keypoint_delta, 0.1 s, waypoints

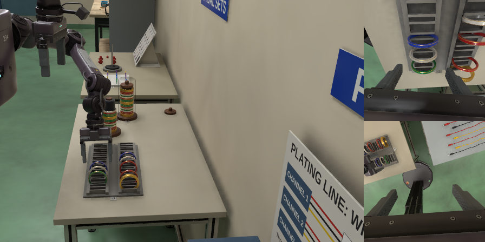R -324 310 1073, 0 100 0, -6 0 -100, 110. L -279 757 1390, 9 95 -28, 100 -8 5, 86. Base. Camera 858, 2 39 92, 100 -5 0

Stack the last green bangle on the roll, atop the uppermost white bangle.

R500500501499500499499500499 L506528488495499489495489475 B500500500
